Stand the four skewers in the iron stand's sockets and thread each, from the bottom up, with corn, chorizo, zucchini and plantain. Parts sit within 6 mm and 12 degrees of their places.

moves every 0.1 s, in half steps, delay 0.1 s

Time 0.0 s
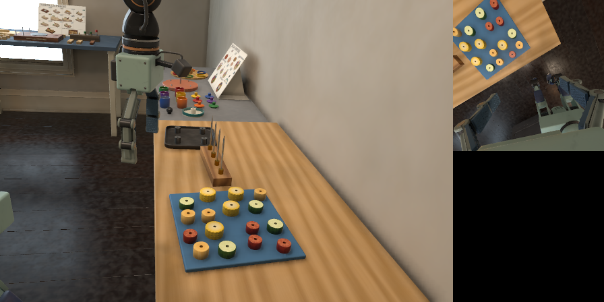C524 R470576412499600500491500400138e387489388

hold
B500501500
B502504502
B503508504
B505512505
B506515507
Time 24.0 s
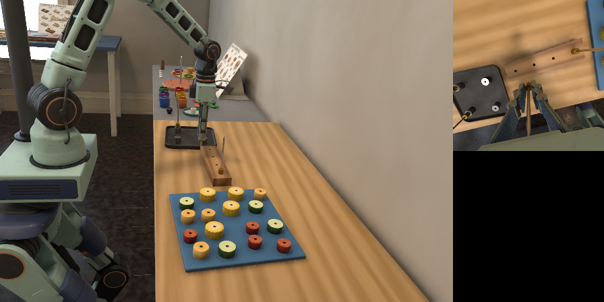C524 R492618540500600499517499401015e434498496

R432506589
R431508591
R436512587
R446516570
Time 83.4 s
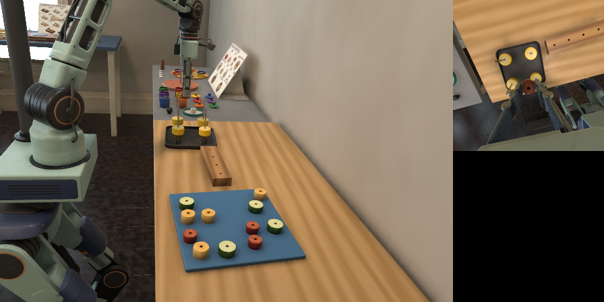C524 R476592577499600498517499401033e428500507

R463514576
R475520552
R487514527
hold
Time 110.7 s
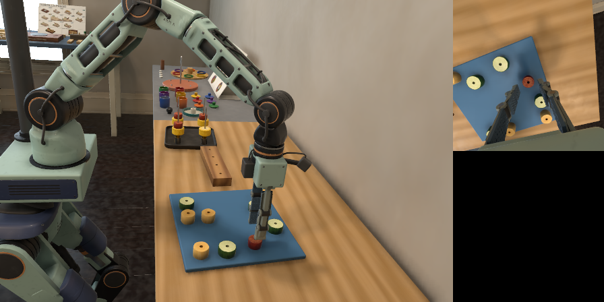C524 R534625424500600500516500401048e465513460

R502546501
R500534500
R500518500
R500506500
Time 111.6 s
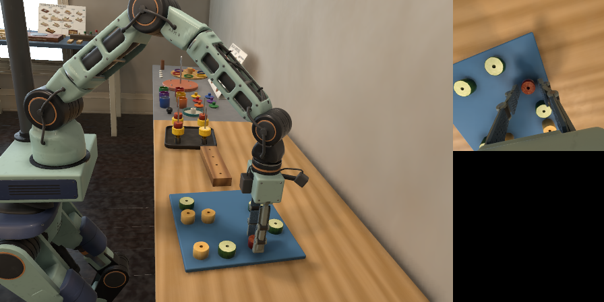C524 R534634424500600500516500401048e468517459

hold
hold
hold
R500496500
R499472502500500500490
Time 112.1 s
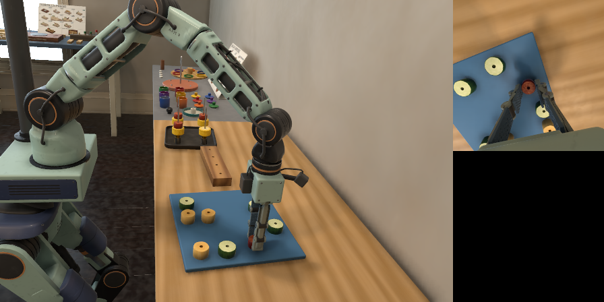C524 R534634424500600500516500401033e468517459

R499444506
R491430531
R484432561
R477448584
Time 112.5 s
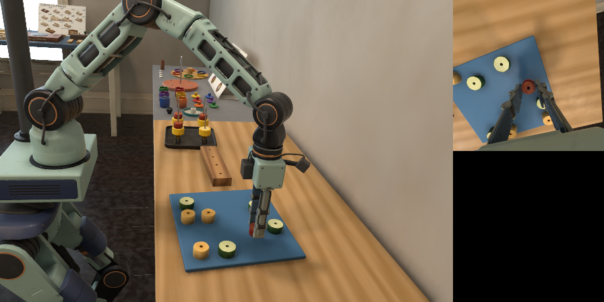C524 R533624427500600500516500401033e463512461

R473466596
R473476601
R475478601
R473478601
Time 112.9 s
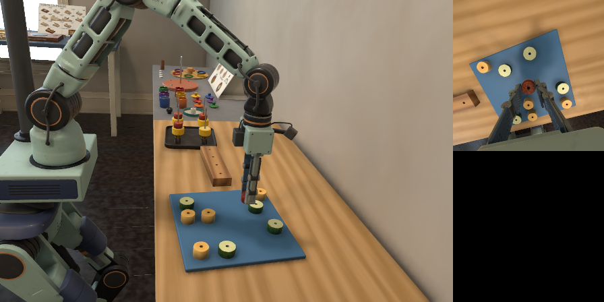C524 R528615447500600499516499401033e453503470

R473478601
R473476602
R473478602e466486534
R473478602
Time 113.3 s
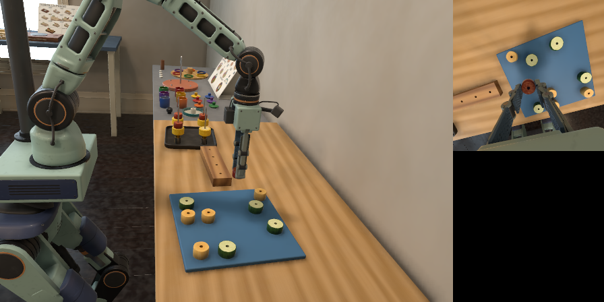C524 R522610469500600499516499401033e444499477

R473476602
R473476602
R473476602
R473478601
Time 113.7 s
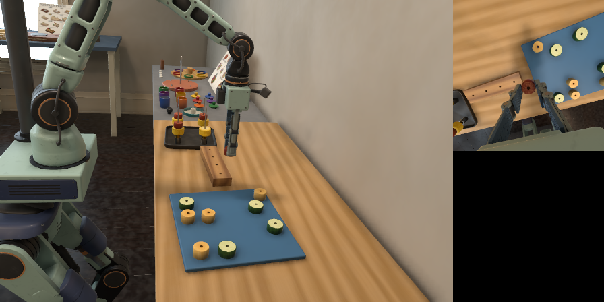C524 R516605492500600499516499401033e437496484

R473478602
R474476605
R473476601
R473478602
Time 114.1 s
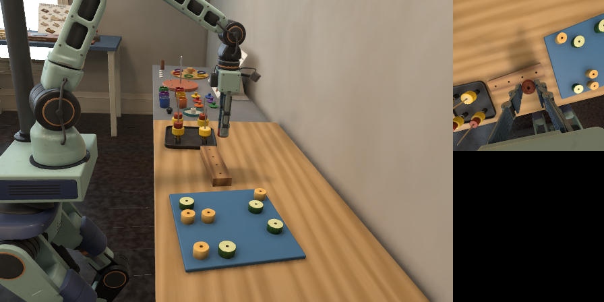C524 R510600514500600499516499401033e433495488

R473480602
R473480602
R473482602
R473482602
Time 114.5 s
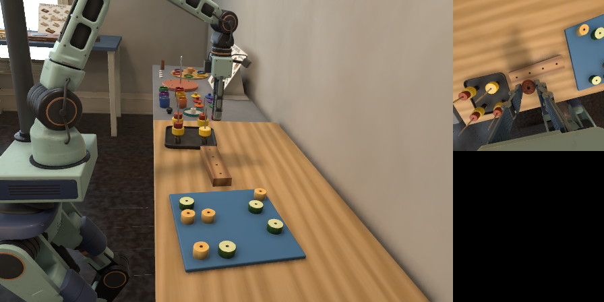C524 R504595537500600499516499401033e433497495

R472486604
R472492604
R474500599
R479512581502498501500
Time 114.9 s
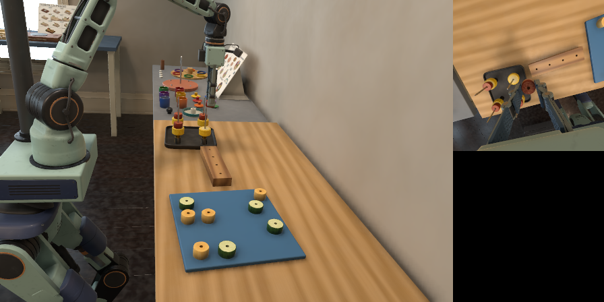C524 R498592560500600499516499401033e434501504

R485520555
R493514528
hold
hold
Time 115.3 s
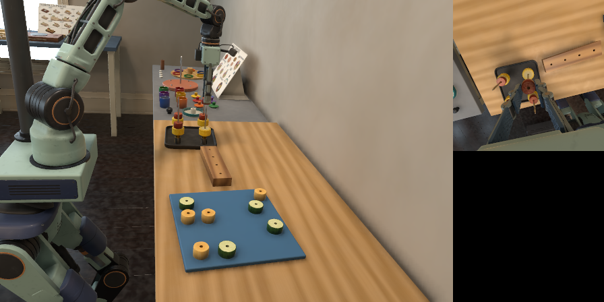C524 R495595573499600499517499401033e436505511

hold
hold
hold
R501516498
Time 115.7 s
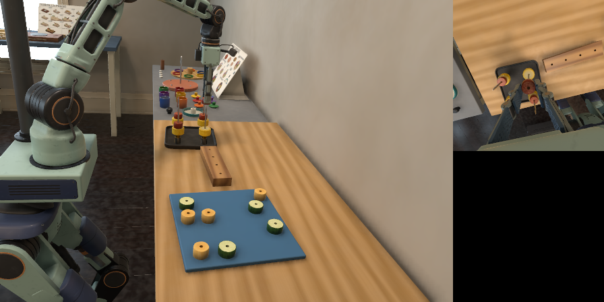C524 R495595573499600499517500401033e436505511

R501534498
R500550500
R500560500
R500574500
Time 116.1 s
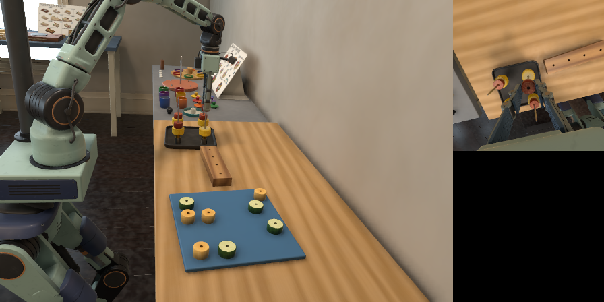C524 R495603572499600499517499401033e437506512

R500582500e508518524
R500568500
R500544500
R500520500
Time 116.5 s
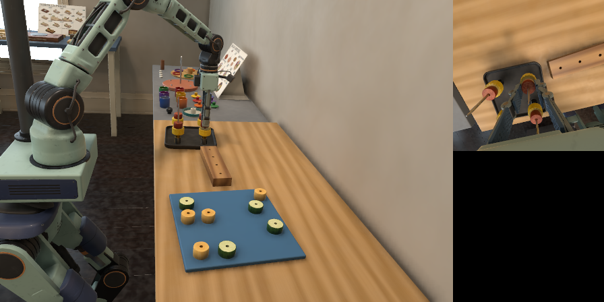C524 R495617572499600499517499401033e439510516

hold
hold
R500502500500500500523
hold
hold
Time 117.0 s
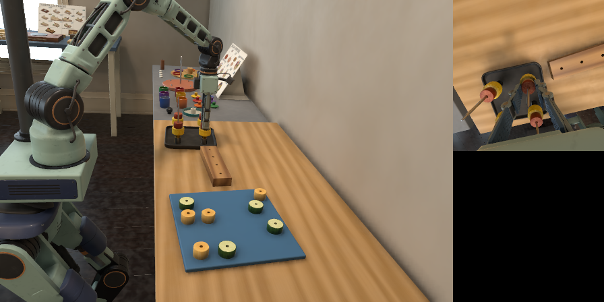C524 R495620572500600499517499401033e439510517

hold
hold
hold
R500484500
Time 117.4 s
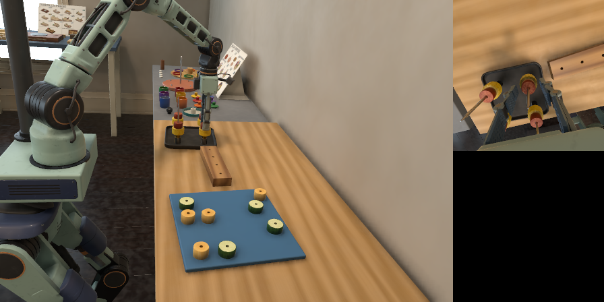C524 R495620572500600499517499401056e440510517

R500456500
R501428498
R502406496
R508404479
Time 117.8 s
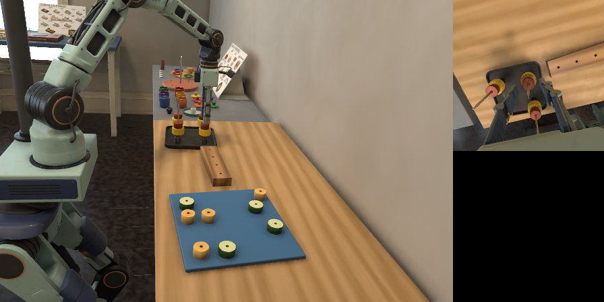C524 R495611572500600500517500401056e438508514

R519416451
R529444427
R536476408
R539504401
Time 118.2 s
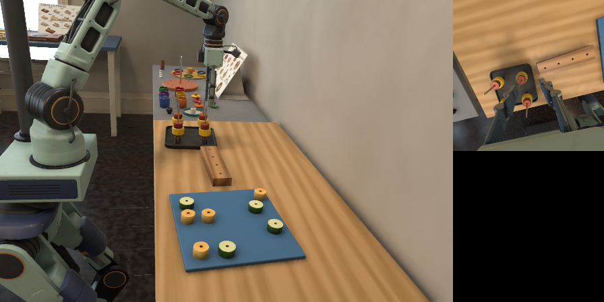C524 R498594565500600500517500401056e435502506

R538520403500498500500
R536526402
R537528400497498501500
R539530401
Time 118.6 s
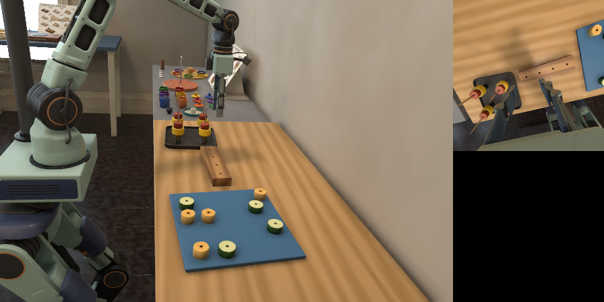C524 R506595544500600500518500402056e436499497

R538532403498498499500
R538532403
R537532405
R537534405500498500500
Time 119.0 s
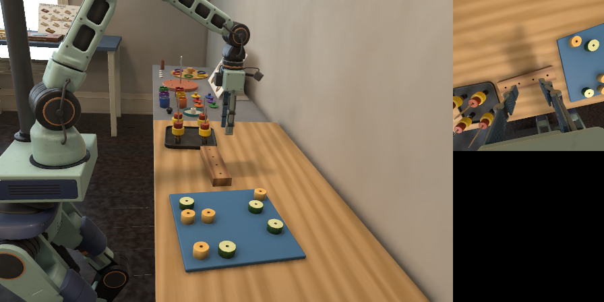C524 R515603520500600500519500402056e439499491

R538534403
R538532403
R536534404
R537534405498498499500
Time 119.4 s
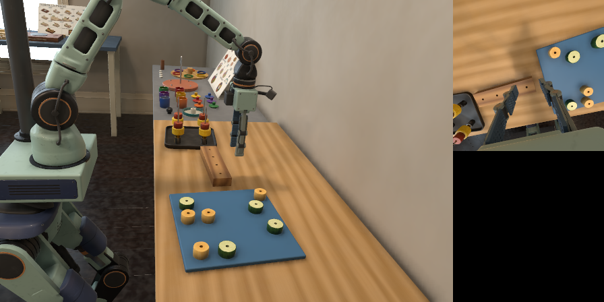C524 R523610498499600500520500402056e446501486

R537534405
R538534403
R536536407
R532536416
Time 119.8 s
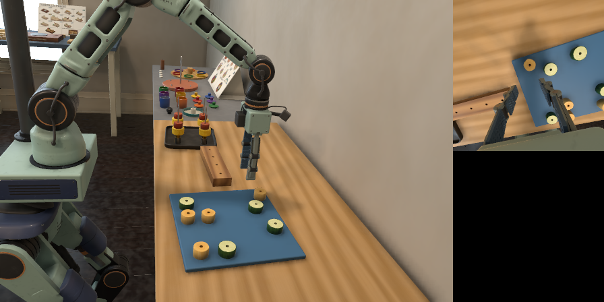C524 R531618477499600500521500402056e455505480

R525532434e531524482
R516520459498498499500e520516492
R506508483e508506497
hold
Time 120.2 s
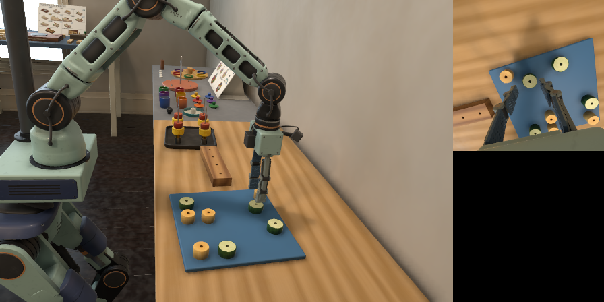C524 R537624463499600500521500402056e462511475

hold
hold
R502522501
R502542501
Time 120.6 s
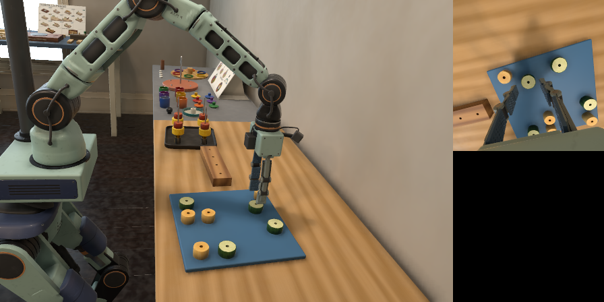C524 R537625462499600499522500402056e462511475

R500546500
R500534500
R500520500
hold
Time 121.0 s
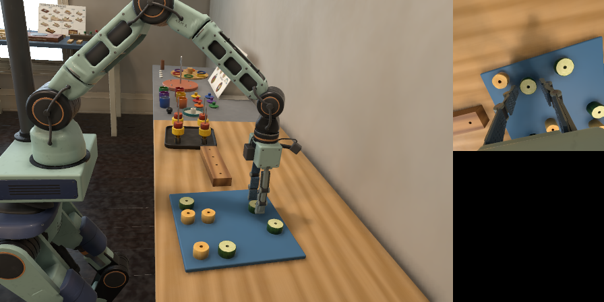C524 R537633462499600499522499402056e466514475

hold
hold
R500500500501500498479
hold
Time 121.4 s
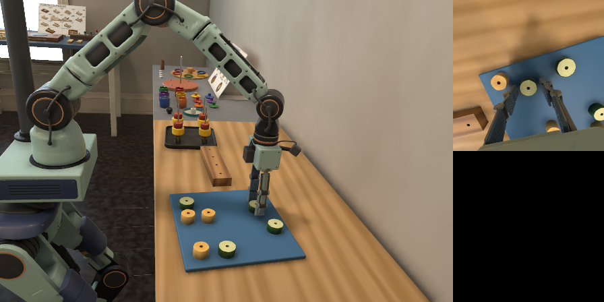C524 R537634462499600499522499402056e466514475

hold
hold
R500500500500500500492
hold
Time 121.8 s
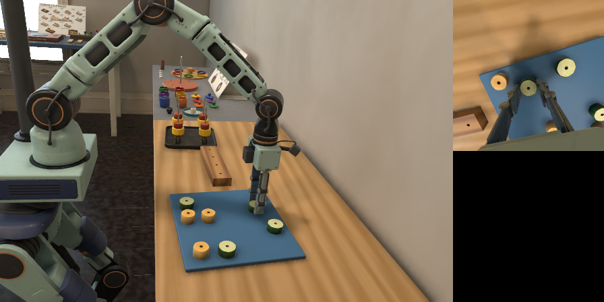C524 R537634462500600500522500402039e466514475

R500484500
R499458502499500502504
R490436515
R479428539500502500500
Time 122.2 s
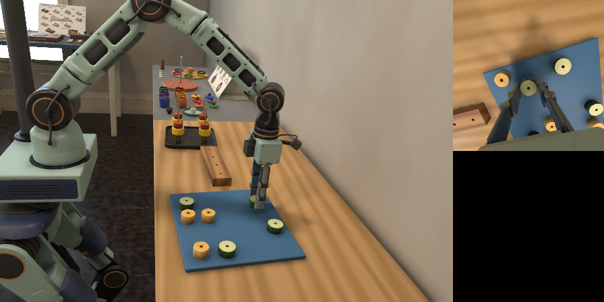C524 R537630462500600499522500402039e464512475

R468434562
R457452579
R453466588
R452472590
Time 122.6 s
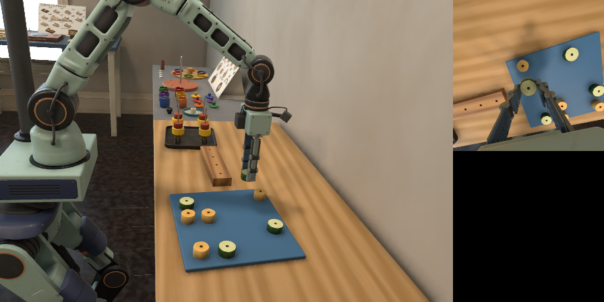C524 R529615477500600499521499402039e453504480

R452472590
R452472590502502501500
R452470590
R452470590
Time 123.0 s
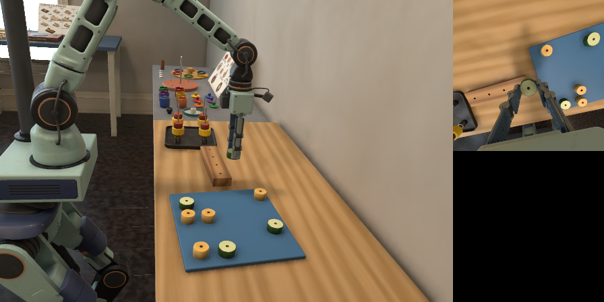C524 R520610495500600499520499402039e442498485

R454472591
R451472592501502503500
R452472590
R452472590
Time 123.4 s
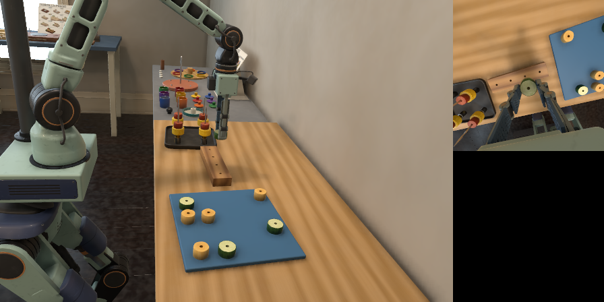C524 R508603517500600499519499402039e434496488

R452472590
R452472590500502500500
R452474590
R451476592
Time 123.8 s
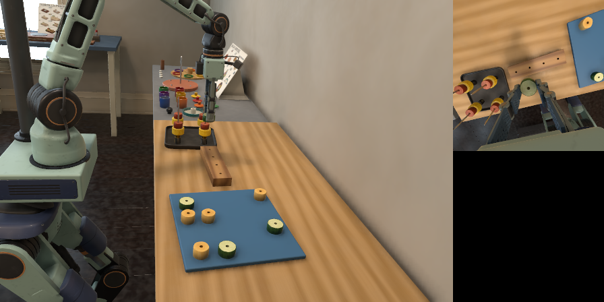C524 R499597534500600499518499402039e429495491

R451480592
R451482592
R450486594502502501500
R450494594e493514541
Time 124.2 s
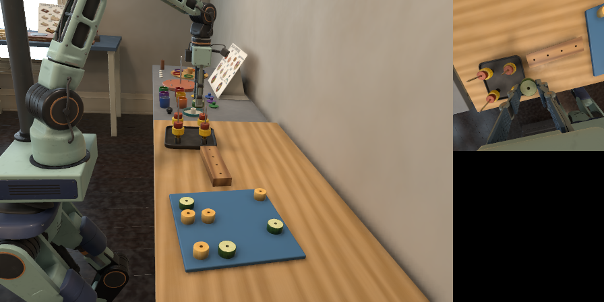C524 R487592557500600499518499402039e428496497

R450500594e493518546
R450500594
R450500594
R450502594
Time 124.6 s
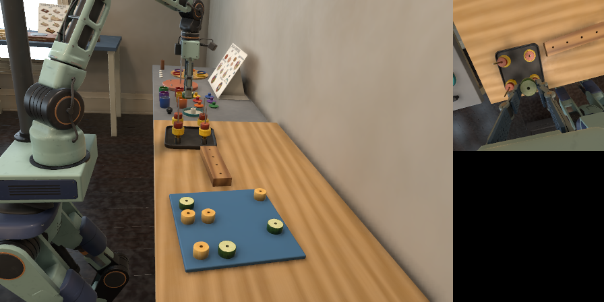C524 R476592578500600499517499401039e427500507

R456510581502502501500
R469518560
R480516537
R493508514
